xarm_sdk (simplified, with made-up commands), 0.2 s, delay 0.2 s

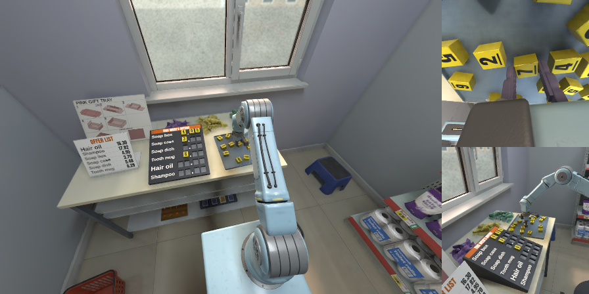R 671 -82 31, 0 0 -100, 43 -90 0, 32. Camera 18 168 732, 67 -14 -73, -21 -98 0
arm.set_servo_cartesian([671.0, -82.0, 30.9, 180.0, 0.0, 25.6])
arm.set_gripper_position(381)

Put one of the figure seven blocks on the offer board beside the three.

arm.set_servo_cartesian([671.1, -81.0, 55.9, 179.7, -0.5, 21.1])
arm.set_gripper_position(5)
